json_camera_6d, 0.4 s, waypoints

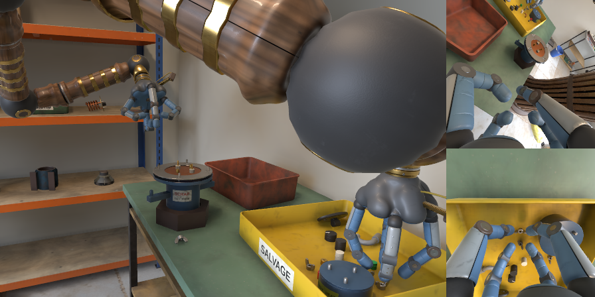R 304 218 657, -4 97 22, -91 -13 39, 42, tips 0 -32 178, 29 0 178, 0 30 178, -30 0 178. L -220 -81 1147, 32 79 -52, 32 -61 -73, 14, tips 0 0 178, 34 0 132, 0 -34 132, -34 0 132. Base. Camera 401, 4 -97 -22
{"right": {"position": [0.304, 0.218, 0.657], "rotation": [-0.410, 0.188, -0.892, -0.911, -0.130, 0.391], "gripper": 0.042, "thumb": [0.000, -0.032, 0.178], "index": [0.029, 0.000, 0.178], "middle": [0.000, 0.030, 0.178], "ring": [-0.030, 0.000, 0.178]}, "left": {"position": [-0.220, -0.081, 1.147], "rotation": [0.890, -0.071, 0.451, 0.321, -0.606, -0.728], "gripper": 0.014, "thumb": [0.000, 0.000, 0.178], "index": [0.034, 0.000, 0.132], "middle": [0.000, -0.034, 0.132], "ring": [-0.034, 0.000, 0.132]}, "base": [0.000, 0.000, 0.000]}

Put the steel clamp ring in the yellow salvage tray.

{"right": {"position": [0.292, 0.145, 0.651], "rotation": [-0.395, 0.191, -0.898, -0.918, -0.126, 0.377], "gripper": 0.097, "thumb": [0.000, -0.061, 0.179], "index": [0.061, 0.000, 0.178], "middle": [0.000, 0.061, 0.179], "ring": [-0.060, 0.000, 0.179]}, "left": {"position": [-0.220, -0.081, 1.147], "rotation": [0.890, -0.071, 0.451, 0.320, -0.606, -0.728], "gripper": 0.014, "thumb": [0.000, -0.001, 0.178], "index": [0.034, 0.000, 0.132], "middle": [0.000, -0.034, 0.132], "ring": [-0.034, 0.000, 0.133]}, "base": [0.000, 0.000, 0.000]}
